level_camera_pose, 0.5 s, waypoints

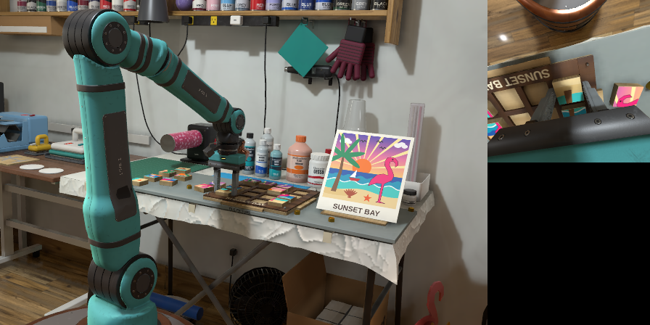R -38 395 1561, 0 100 0, -88 0 47, 52. Camera 440, 1 19 98, 100 -5 0
R490599640500600500412500547052

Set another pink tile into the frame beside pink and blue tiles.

R487590644500600500414500552058
